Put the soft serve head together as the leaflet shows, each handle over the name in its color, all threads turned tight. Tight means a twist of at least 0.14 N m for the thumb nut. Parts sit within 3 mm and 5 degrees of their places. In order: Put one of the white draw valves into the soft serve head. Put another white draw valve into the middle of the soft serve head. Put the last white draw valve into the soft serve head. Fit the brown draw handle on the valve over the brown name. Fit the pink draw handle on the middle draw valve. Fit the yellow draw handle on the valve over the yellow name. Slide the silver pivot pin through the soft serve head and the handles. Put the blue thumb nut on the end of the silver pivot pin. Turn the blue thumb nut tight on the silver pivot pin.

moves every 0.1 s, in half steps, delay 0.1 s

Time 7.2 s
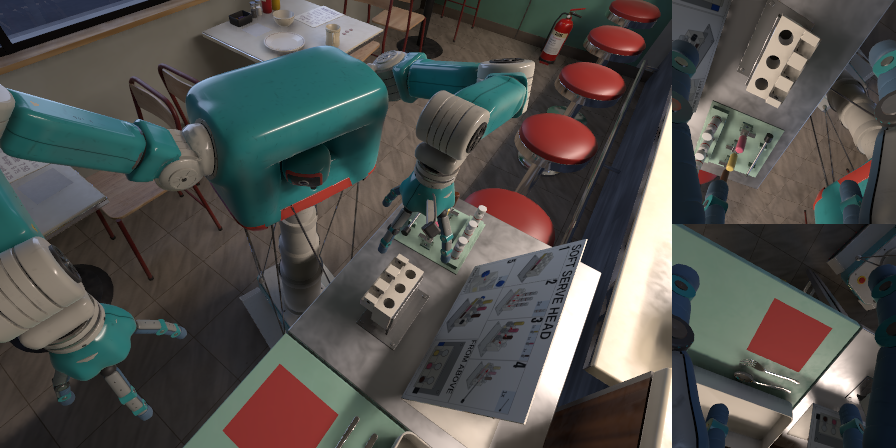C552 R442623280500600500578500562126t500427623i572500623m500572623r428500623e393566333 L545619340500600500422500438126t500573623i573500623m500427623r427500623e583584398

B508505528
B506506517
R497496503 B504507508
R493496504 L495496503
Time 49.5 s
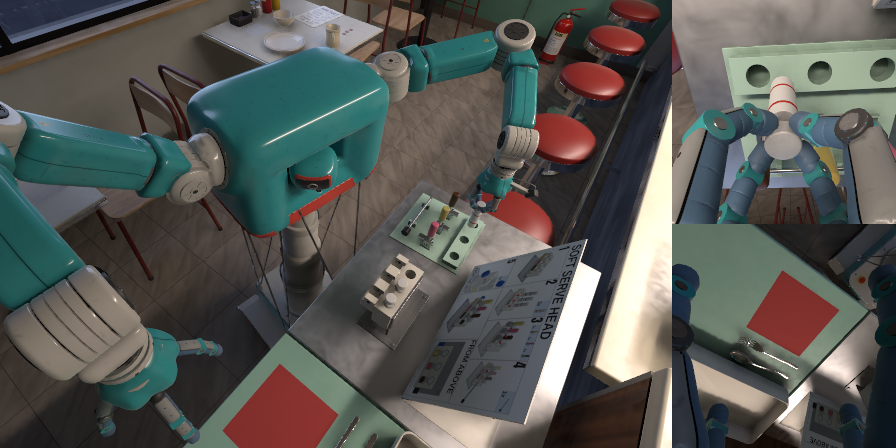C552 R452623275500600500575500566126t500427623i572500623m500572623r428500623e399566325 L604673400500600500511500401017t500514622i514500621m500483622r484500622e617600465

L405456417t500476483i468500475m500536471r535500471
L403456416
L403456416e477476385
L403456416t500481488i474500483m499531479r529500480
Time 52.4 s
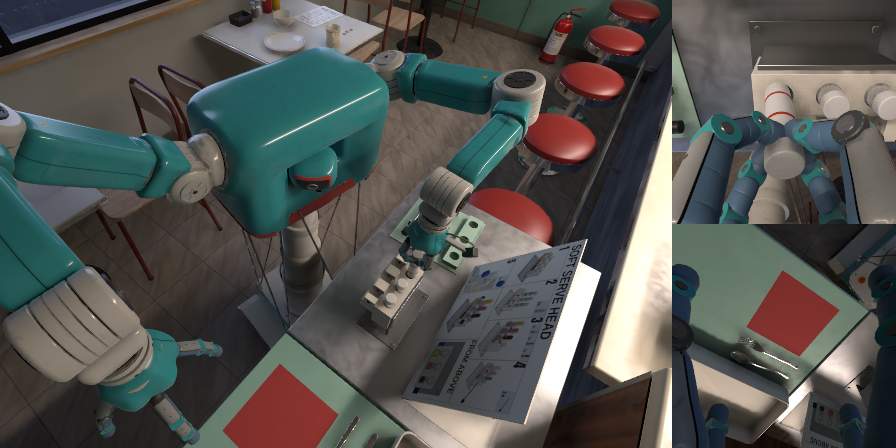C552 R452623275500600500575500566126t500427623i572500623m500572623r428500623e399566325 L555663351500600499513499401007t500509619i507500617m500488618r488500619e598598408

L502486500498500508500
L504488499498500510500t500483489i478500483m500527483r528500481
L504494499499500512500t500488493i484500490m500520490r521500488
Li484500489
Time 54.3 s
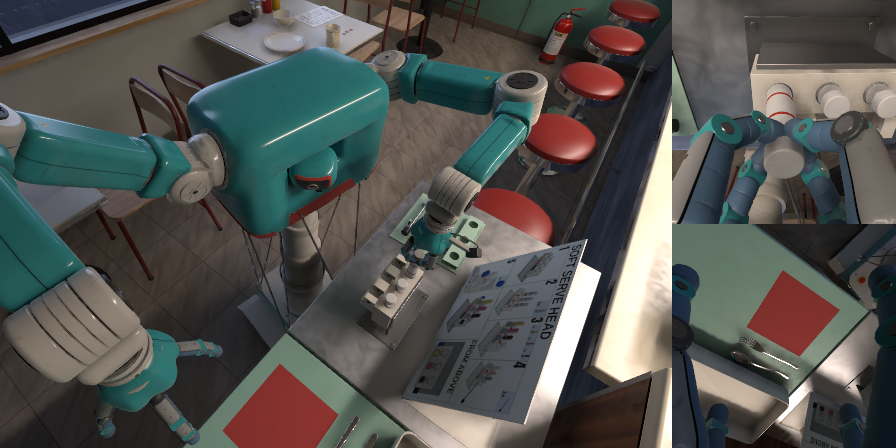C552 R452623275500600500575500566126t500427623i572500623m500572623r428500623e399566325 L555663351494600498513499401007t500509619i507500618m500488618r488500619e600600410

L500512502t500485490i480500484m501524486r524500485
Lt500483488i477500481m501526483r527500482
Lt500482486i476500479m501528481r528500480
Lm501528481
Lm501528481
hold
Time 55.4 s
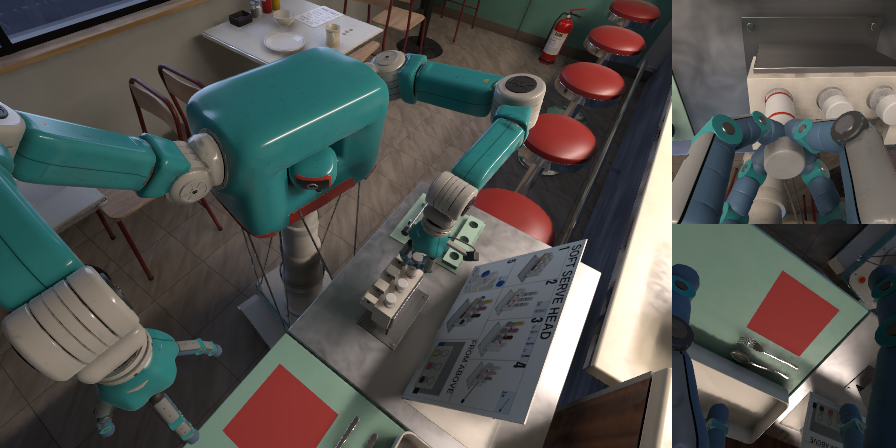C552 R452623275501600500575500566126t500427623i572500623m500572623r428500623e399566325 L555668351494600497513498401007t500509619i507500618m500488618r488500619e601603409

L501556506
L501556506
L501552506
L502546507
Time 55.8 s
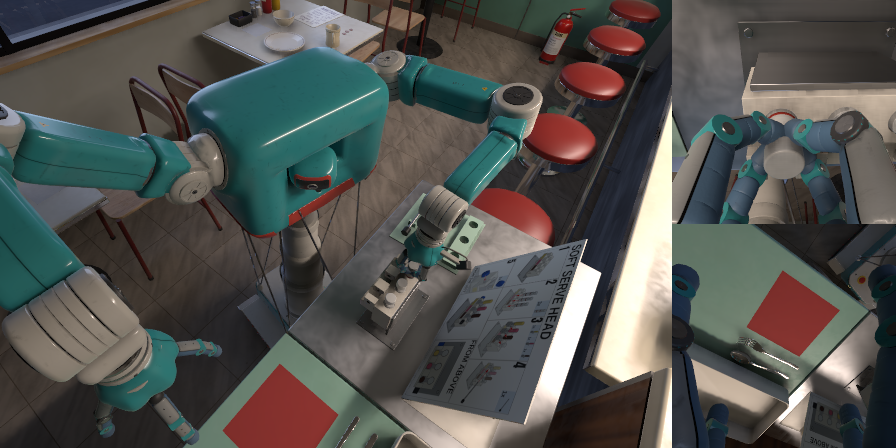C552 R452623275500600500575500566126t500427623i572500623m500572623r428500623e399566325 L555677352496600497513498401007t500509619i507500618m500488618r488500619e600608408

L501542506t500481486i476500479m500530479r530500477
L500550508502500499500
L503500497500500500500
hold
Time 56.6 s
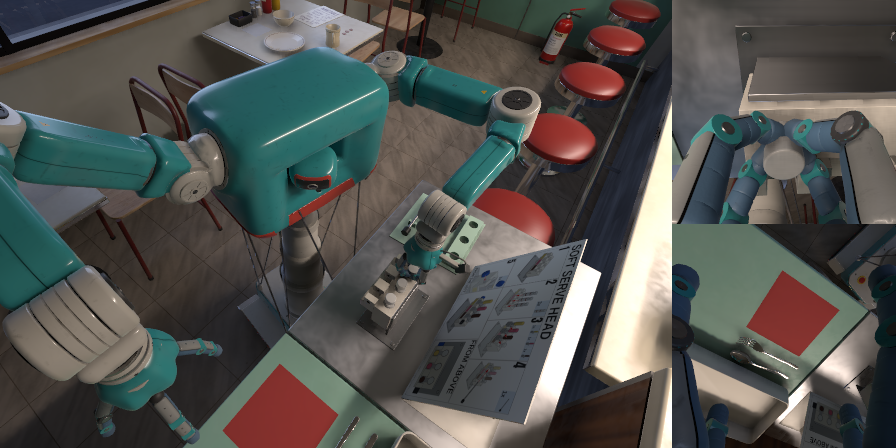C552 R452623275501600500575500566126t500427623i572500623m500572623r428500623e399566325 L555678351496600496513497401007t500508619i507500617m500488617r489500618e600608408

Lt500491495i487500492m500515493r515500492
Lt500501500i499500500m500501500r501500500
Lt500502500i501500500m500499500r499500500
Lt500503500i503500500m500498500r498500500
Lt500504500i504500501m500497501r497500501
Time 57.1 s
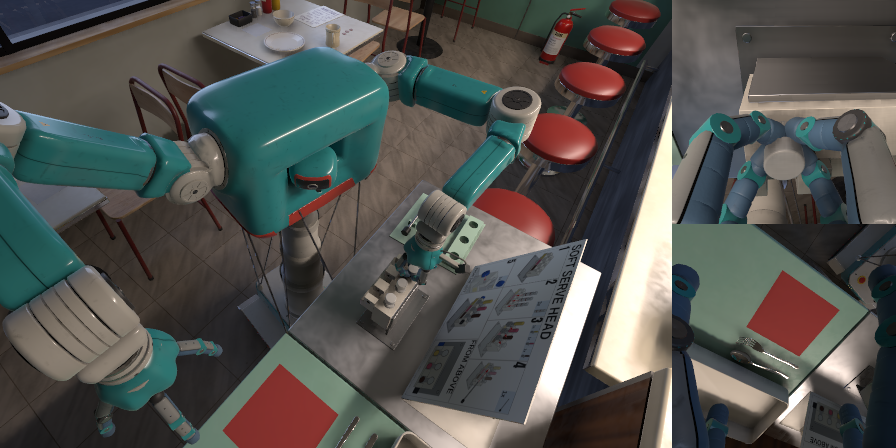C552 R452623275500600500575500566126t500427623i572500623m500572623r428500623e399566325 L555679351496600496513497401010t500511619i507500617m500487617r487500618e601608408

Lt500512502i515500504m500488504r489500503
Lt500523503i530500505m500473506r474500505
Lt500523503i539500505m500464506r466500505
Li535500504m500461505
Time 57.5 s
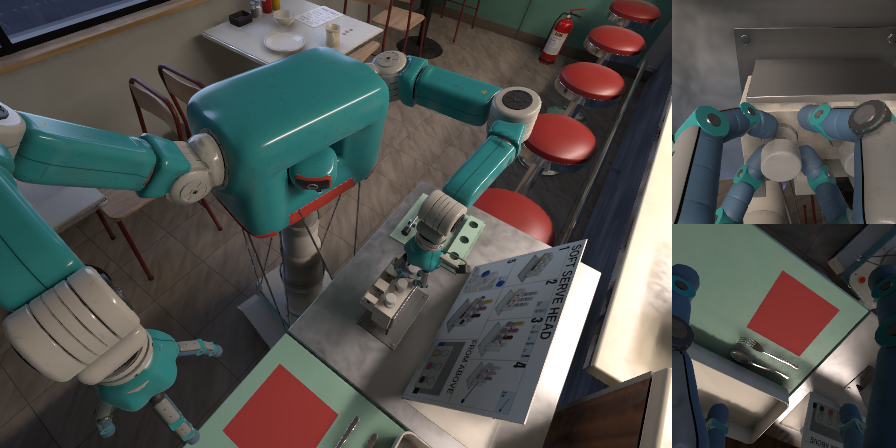C552 R452623275500600500575500566126t500427623i572500623m500572623r428500623e399566325 L556678350496600496513496401038t500530622i529500621m500478618r469500622e600608408

Lt500508501i514500501m500461503r489500501
Li500500501m500477501r493500501
Lt500502501i494500501m500478501r495500502
Lm500478501
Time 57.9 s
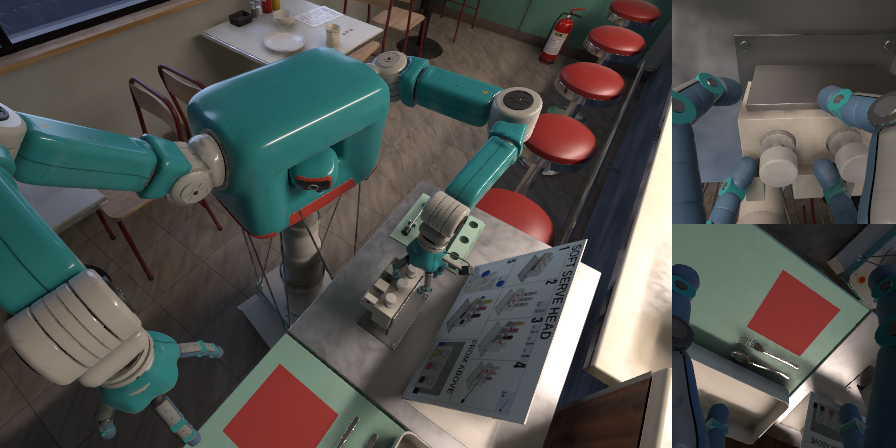C552 R452623275500600500575500566126t500427623i572500623m500572623r428500623e399566325 L557678350496600496514496401061t500538623i542500623m500464622r461500622e601608408

L491504512m500477501
L491504512r496500501
L489502512m500476501r497500501
hold
L489500512m500476500
L489498512m500475499r498500500
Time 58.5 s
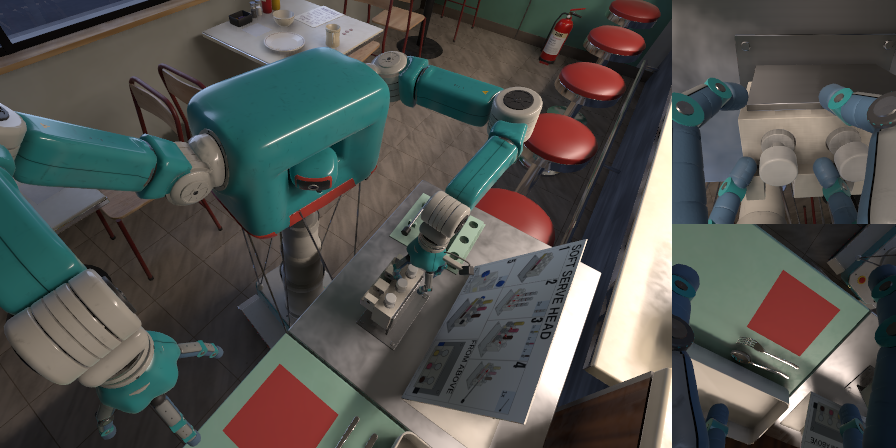C552 R452623275500600500575500566126t500427623i572500623m500572623r428500623e399566325 L557678350496600496513496401063t500539623i539500623m500462623r460500624e600607408

L489496512
L488480514502500499500m500475499
L488458514505500497500
L502444527505506495500r501500499
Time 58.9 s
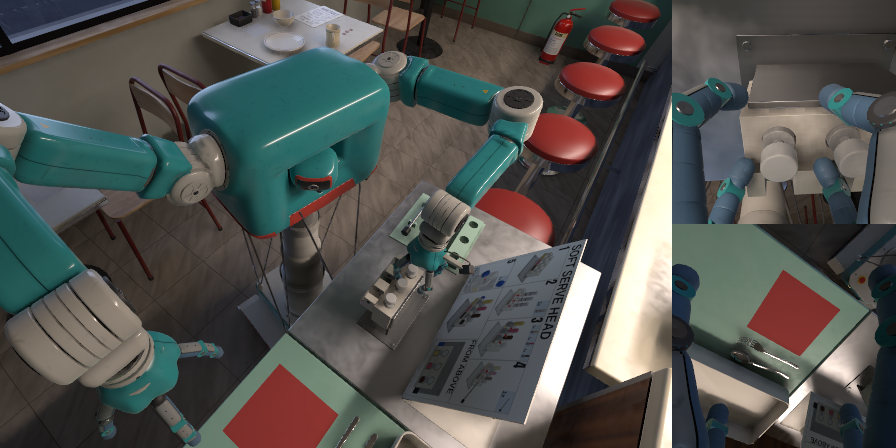C552 R452623275500600500575500566126t500427623i572500623m500572623r428500623e399566325 L556675351497600497513498401074t500539623i539500623m500451624r459500624e600605408

L531444549503516495500m500508500r502500499
L548466565503542497500m500520501
L548490572500576498500m500521500
L540506570500596498500r501500500
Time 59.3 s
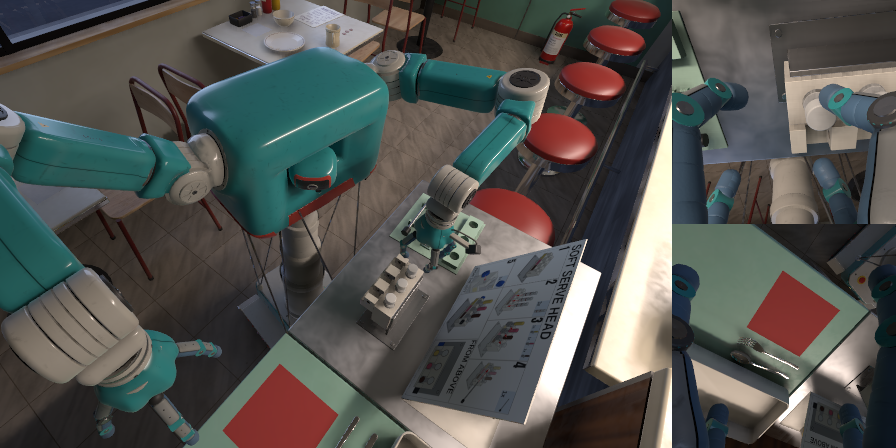C552 R452623275500600500575500566126t500427623i572500623m500572623r428500623e399566325 L563666361500600499490499401074t500539623i539500623m500452624r460500623e607600420

L538510569500602498500m500507499
L540510570500604500500m500503500e533506574
L542510570500606500500e528502577
L540512570500606498500e524506576
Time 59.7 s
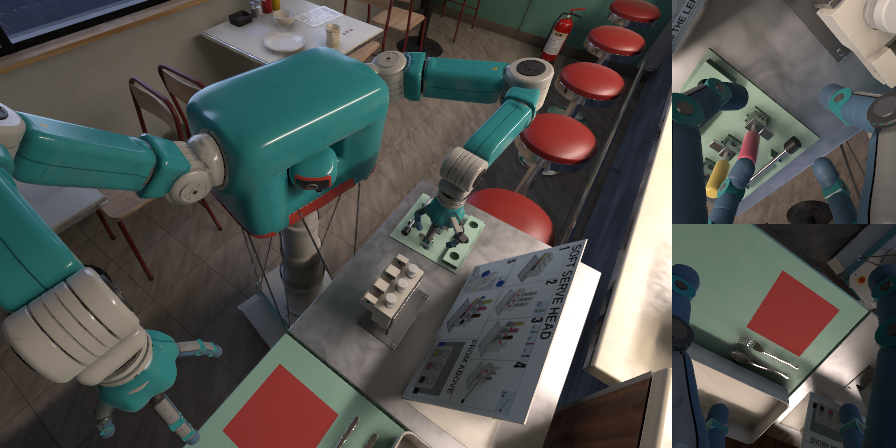C552 R452623275500600500575500566126t500427623i572500623m500572623r428500623e399565325 L571669376500600499424499435064t500539623i539500623m500461623r461500623e614602435

L538512569500604498500e520504579
L538510569500604500500
L540510570500604500500
L540510570500604498500
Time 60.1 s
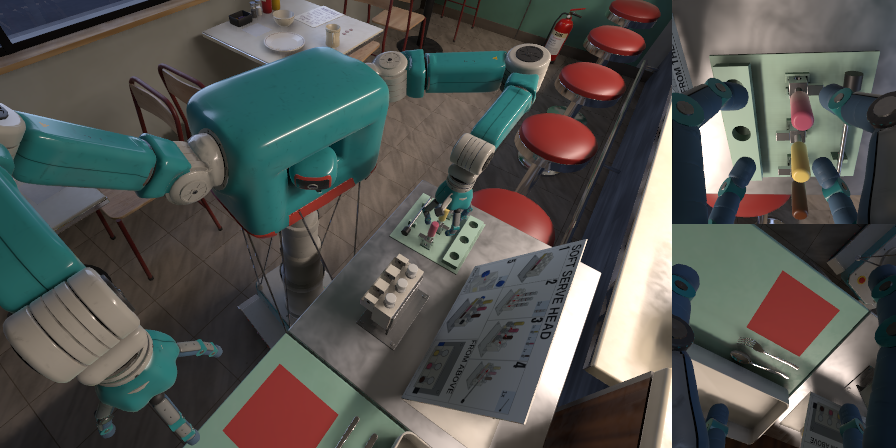C552 R452623275500600500575500566126t500427623i572500623m500572623r428500623e399566325 L580672391500600499400500505064t500539623i539500623m500461623r461500623e618603453

L538510569500606498500
L537510567500602500500
L536510562500594500500e488490575
L537510561500582498500
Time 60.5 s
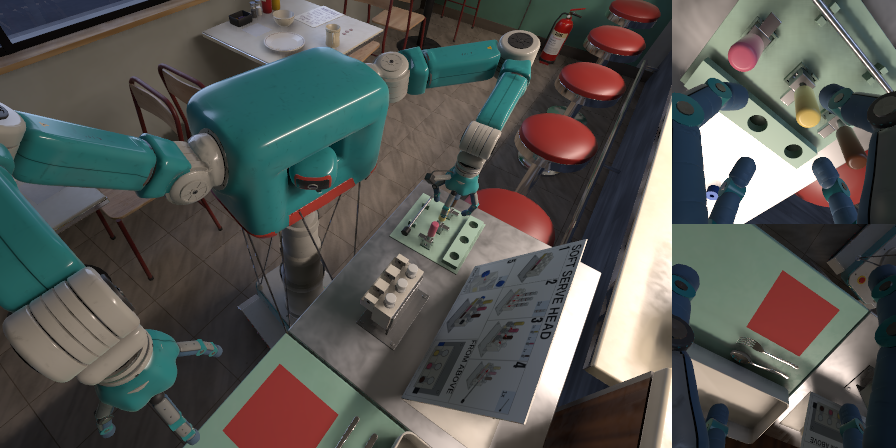C552 R452623275500600500575500566126t500427623i572500623m500572623r428500623e399566325 L588674405500600499430500572064t500539623i539500623m500461623r461500623e617602472

L535512558500570498500
L530512555500556498500
L525510547500546500500
L520508534500532500500
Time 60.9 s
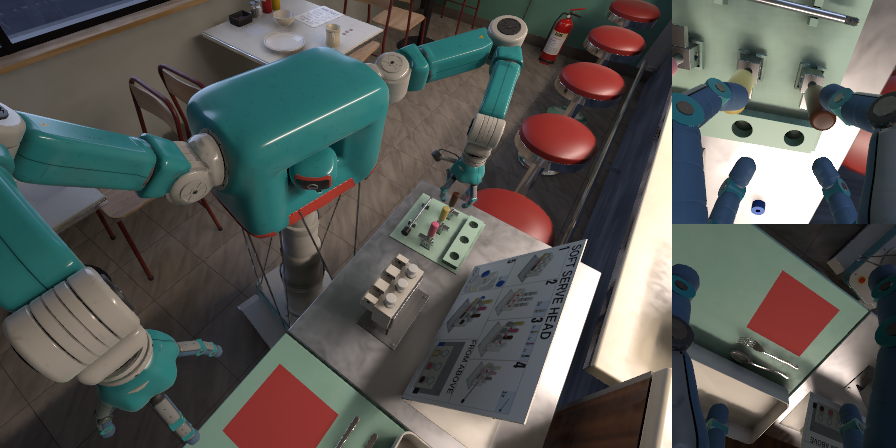C552 R452623275500600500575500566126t500427623i572500623m500572623r428500623e399566325 L595677418500600499471501596064t500539623i539500623m500461623r461500623e613601485

L513506522500520500500
L507502512500510500500
hold
hold
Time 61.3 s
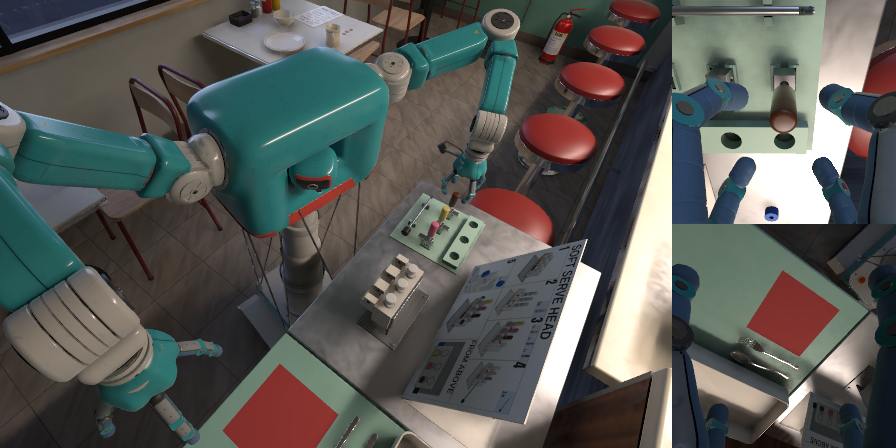C552 R452623275500600500575500566126t500427623i572500623m500572623r428500623e399566325 L598679422500600499485501599064t500539623i539500623m500461623r461500623e611601489

L498500500t500499500i499500500m500501500
L496512501502500499500t500490500i491500500m500510500r509500500
L491526502t500488500i488500500m500512500r512500500
L494530501t500487500i488500500m500512500r512500500
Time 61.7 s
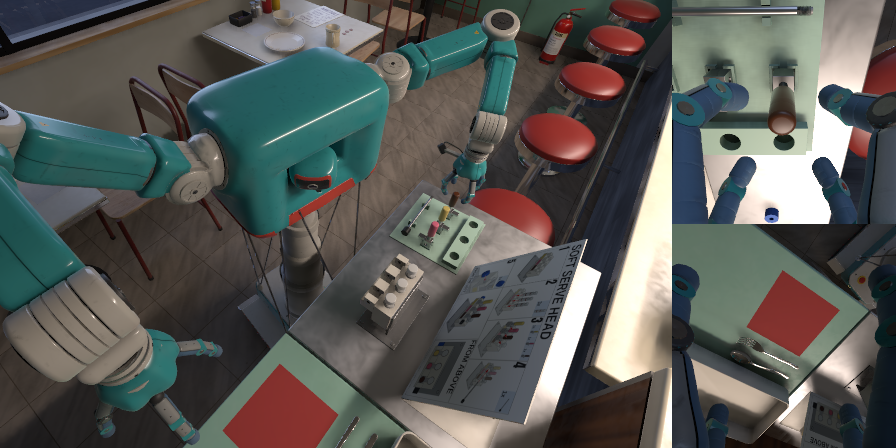C552 R452623275500600500575500566126t500427623i572500623m500572623r428500623e399566325 L597681422500600500484500599056t500534624i536500623m500465623r464500623e612602487

L496526501t500487500i487500500m500513500r512500500
L500518500t500487500i487500500m500513500r512500500
L500508500t500488500i487500500m500513500r512500500
L500502500t500494500i494500500m500506500r511500500
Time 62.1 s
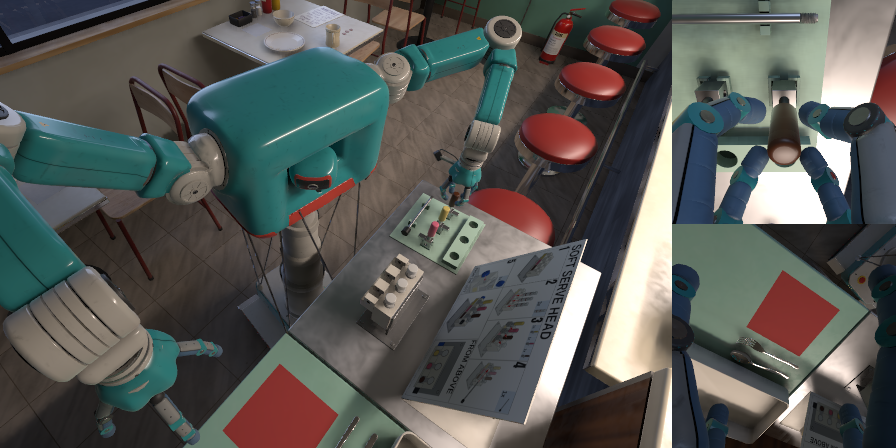C552 R452623275500600500575500566126t500427623i572500623m500572623r428500623e399566325 L597686422500600500485500599025t500518624i521500624m500479624r478500623e613604486

Lt500496499i493500499m500506499r505500499
Li497500499
Lt500492496i490500495m500512494r508500495
Lt500487493i484500491m500519490r516500491
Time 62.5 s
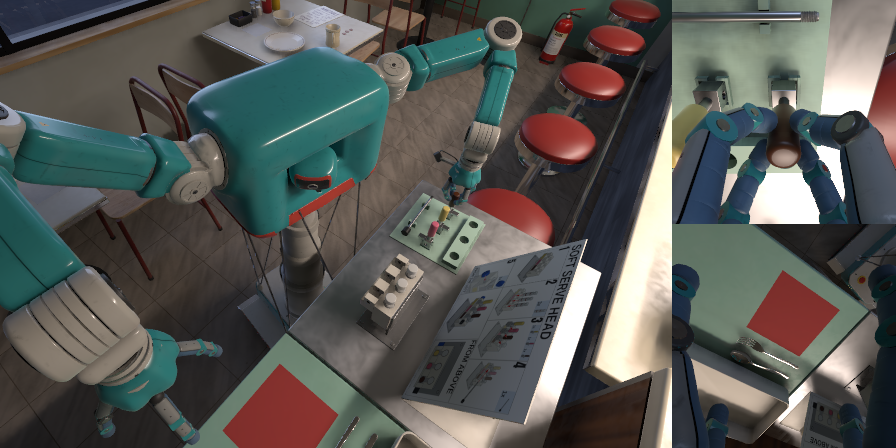C552 R452623275500600500575500566126t500427623i572500623m500572623r428500623e399566325 L597686422500600500485500599017t500514623i515500623m500484624r484500623e613604486

L498494501t500489495i487500493m500515492r513500494
L495474503t500489495m500516492r513500494
L491448502t500489494i486500493m500517491r513500493
L477420502500498500500
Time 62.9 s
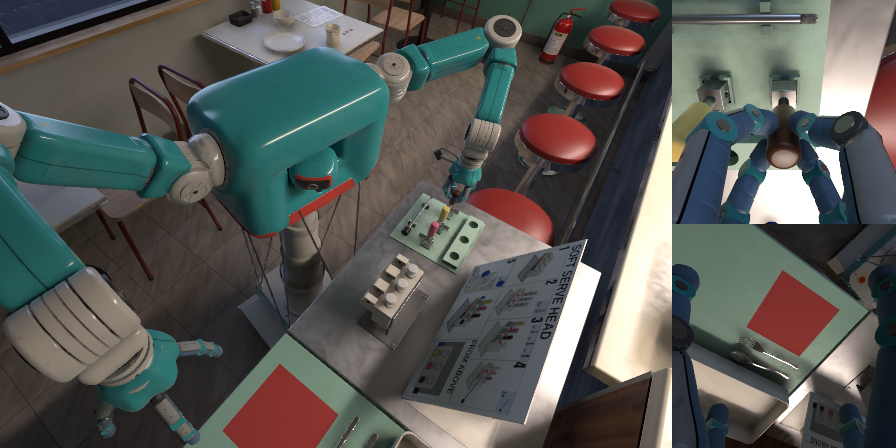C552 R452623275500600500575500566126t500427623i572500623m500572623r428500623e399566325 L596681422500600500485500599015t500513623i514500623m500485623r485500622e612602487

L463406501500496500500r514500493
L466432498t500488493i485500492m500519490r515500492
L479466495500498500500t500486492i482500490m500521488r517500490
L485484492t500485492i481500489m500522487r519500490
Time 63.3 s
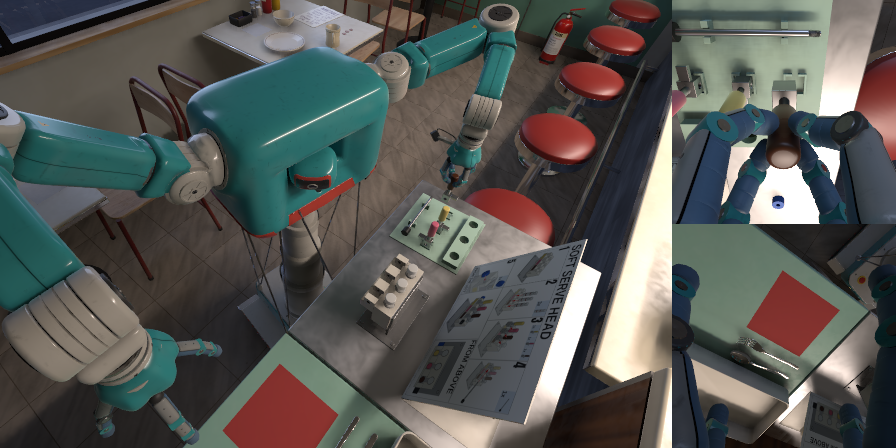C552 R452623275500600500575500566126t500427623i572500623m500572623r428500623e399565325 L590668421500600500482500598015t500513623i514500623m500485623r485500622e611597488

L486484490r519500489
L484484490t500485491m500523486e510516486
L484486490e515542487
L485488492500498502500t500485492m500522487e515560487
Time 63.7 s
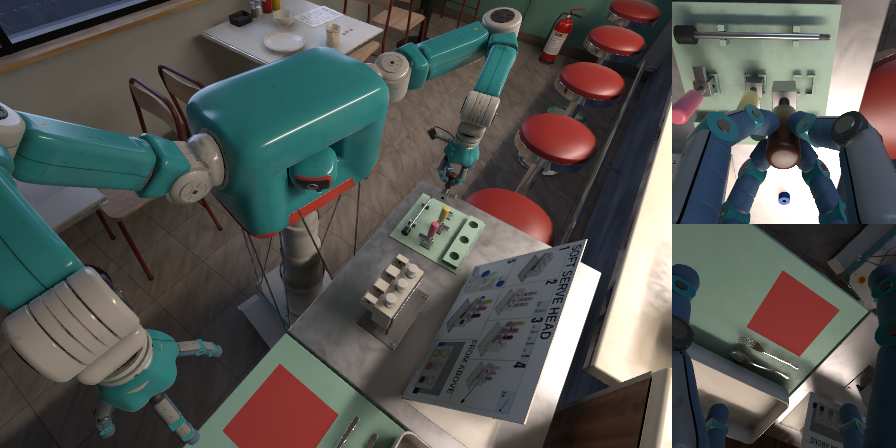C552 R452623275501600500575500566126t500427623i572500623m500572623r428500623e399565325 L587665419500600500482500598015t500513623i514500622m500485623r485500622e613601485

L485486492e514558485
L486484490498498500500e513550483
L484484490e512542478
L483484487500498500500r518500490e512538468
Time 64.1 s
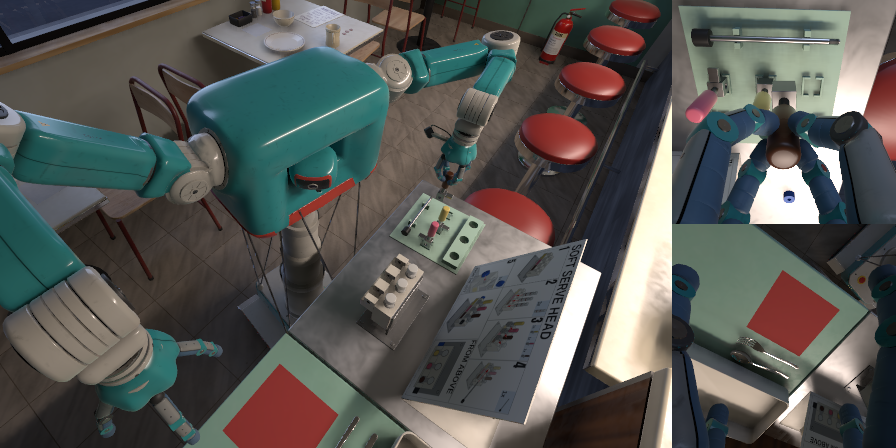C552 R452623275500600500575500566126t500427623i572500623m500572623r428500623e399565325 L584662417500600499481501598015t500513623i514500622m500485623r485500622e616612482

L460486461500496500500e522542421
L431490427500496500500t500486492i482500490m500521488r517500491e524538360
L417492409500496500500e511524332
L414492407500496500500
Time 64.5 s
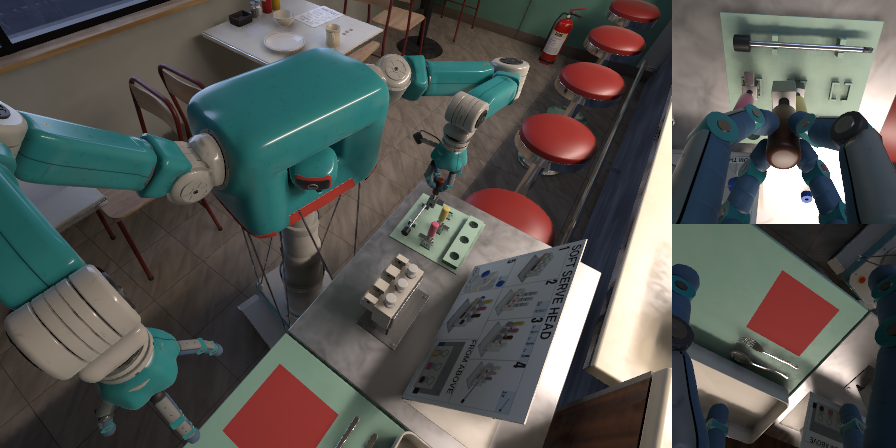C552 R452623275500600500575500566126t500427623i572500623m500572623r428500623e399566325 L571661404500600500478500598015t500513623i514500622m500485623r485500622e619619456

L415492411500494500500e477506344
L414494413500494500500e462482355
L416492407500496500500e452472369
L418494406498496500500e443486381
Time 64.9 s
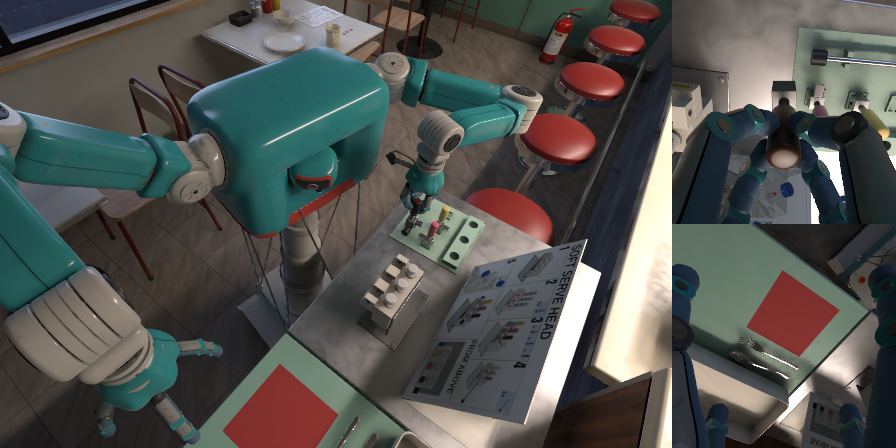C552 R452623275500600500575500566126t500427623i572500623m500572623r428500623e399565325 L554660384500600500474500597015t500513623i514500622m500485623r485500622e612617425

L424496407498494500500
L428498406500494502500
L434498409500494502500
L440500417
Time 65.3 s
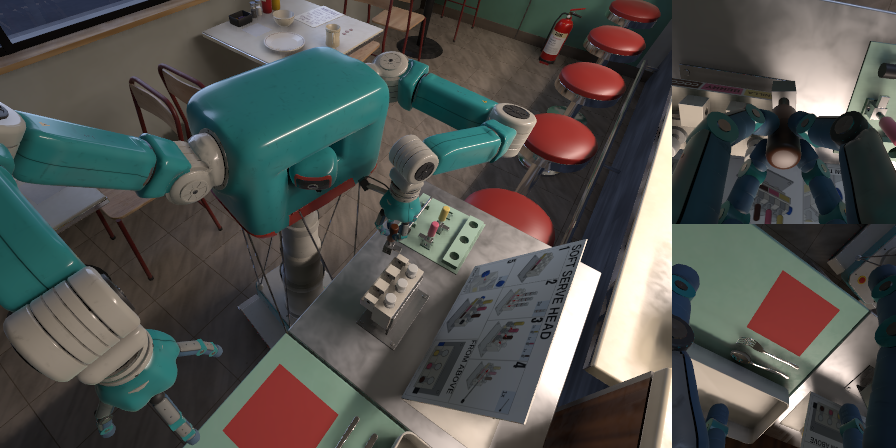C552 R452623275500600500575500566126t500427623i572500623m500572623r428500623e399565325 L538660364500600501470499595015t500513623i514500622m500485623r485500622e597616404

L450498428498496500500
L457496440498496500500
L464498452
L472498462500498500500i483500491m499521488
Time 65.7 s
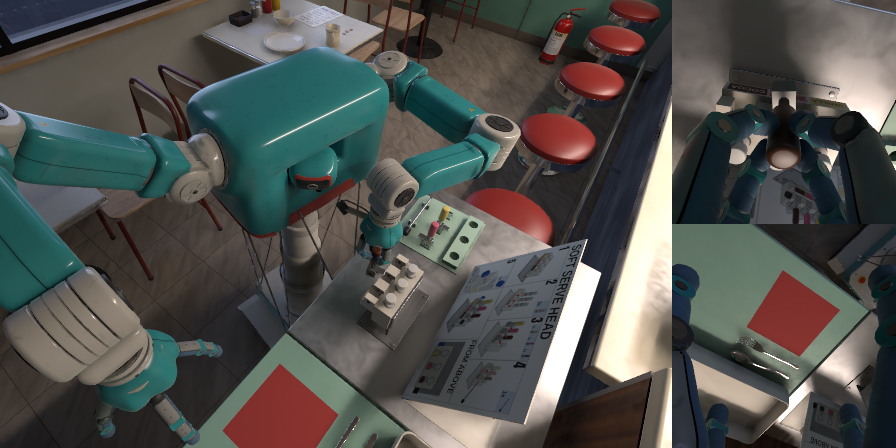C552 R452623275500600500575500566126t500427623i572500623m500572623r428500623e399565325 L529660350500600500468500595015t500513623i514500622m500485623r485500622e585615394

L480498472
L488496483
hold
L498496500m499521488
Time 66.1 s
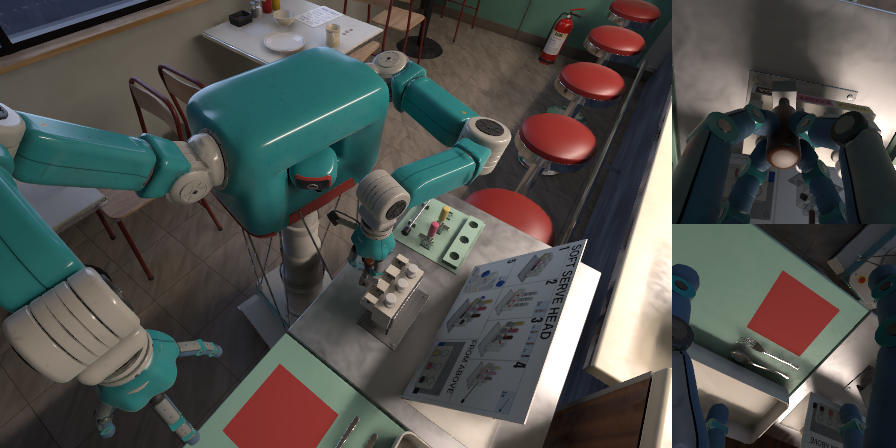C552 R452623275500600500575500566126t500427623i572500623m500572623r428500623e399565325 L526660345500600501467500594015t500513623i514500623m500485623r485500622e581614391

Lm499521488
Lm499521488r516500491
Lm499521488
hold
L500498500
L502504492
L504510483500502500500
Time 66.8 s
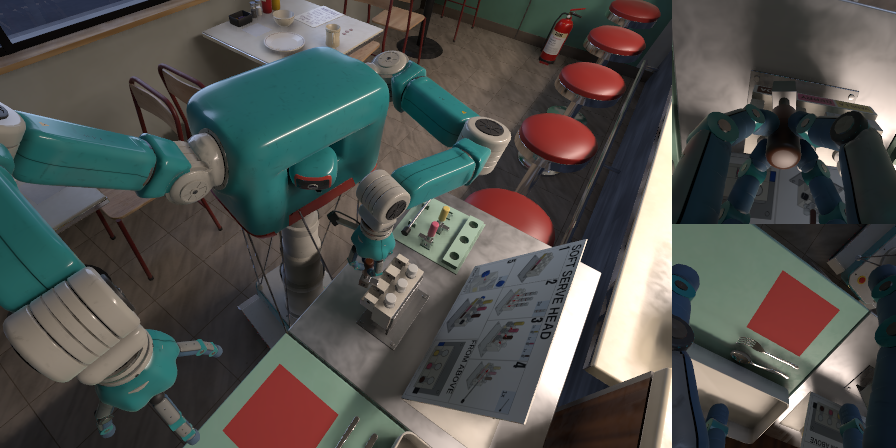C552 R452623275500600500575500566126t500427623i572500623m500572623r428500623e399565325 L526660345500600500467500594015t500513623i514500623m500485623r485500622e581614391

L504510483
L504504491
L501500496
L499498496
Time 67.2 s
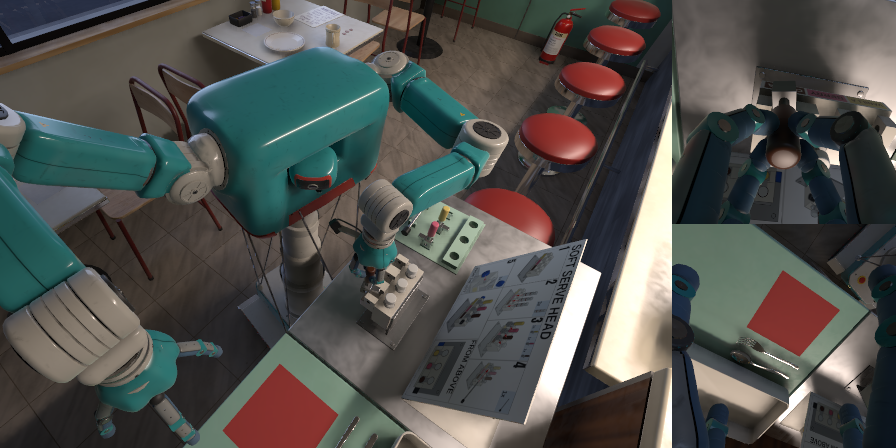C552 R452623275500600500575500566126t500427623i572500623m500572623r428500623e399565325 L527662342500600500468500595015t500513623i514500623m500485623r485500622e580615390

L501498496498502500500
L503498497498506500500
L509500498500516500500
L511500497500526500500
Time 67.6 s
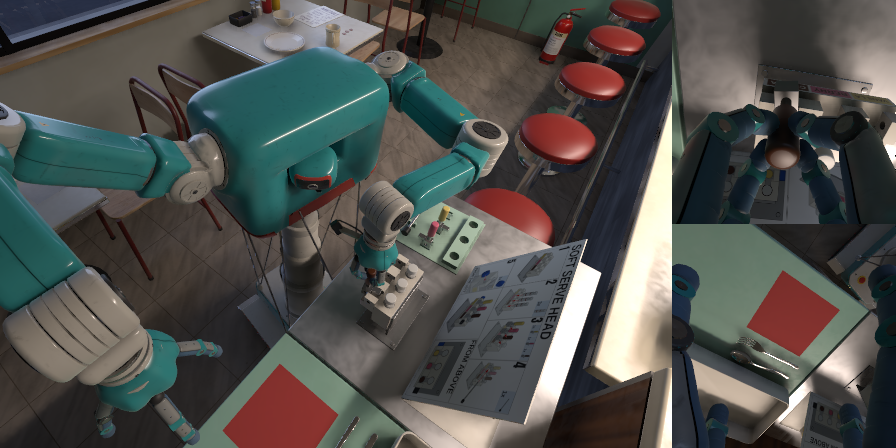C552 R452623275500600500575500566126t500427623i572500623m500572623r428500623e399565325 L528662341500600500474500596015t500513623i514500623m500485623r485500622e580615390

L511502497500526500500
L511502497500520500500
L509500496500512500500
L510498494
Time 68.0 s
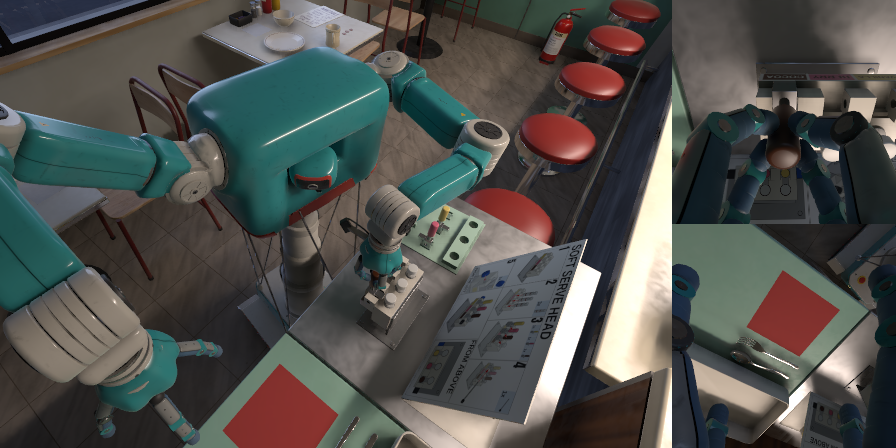C552 R452623275500600500575500566126t500427623i572500623m500572623r428500623e399565325 L531663340500600500488500599015t500513623i514500623m500485623r485500622e581616391

L508498494
L508498494
L505500495t500488494i486500493m499519490r513500494
Lt500490495i489500495m499516492r510500496
